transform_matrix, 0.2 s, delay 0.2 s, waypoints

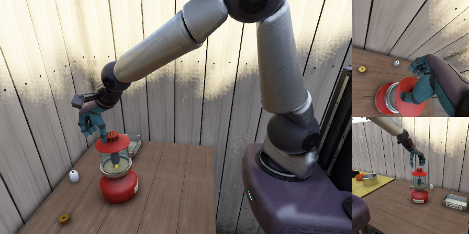R 613 -62 1093, 0 0 -100, 89 -45 1, 58, tips 15 10 124, 21 83 125, 4 83 125, -13 84 122, -27 86 109. Base. Camera 311 483 1457, 8 -88 -46, -100 -9 1
matrix: 0.450 0.893 0.004 0.613 0.893 -0.450 -0.004 -0.062 -0.002 0.005 -1.000 1.093; gripper: 0.058; thumb: 0.015 0.010 0.124; index: 0.021 0.083 0.125; middle: 0.004 0.083 0.125; ring: -0.013 0.084 0.122; little: -0.027 0.086 0.109
base: 0.000 0.000 0.000

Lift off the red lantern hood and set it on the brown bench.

matrix: 0.494 0.870 -0.003 0.579 0.870 -0.494 -0.004 -0.099 -0.005 -0.001 -1.000 1.115
base: -0.001 0.000 0.000
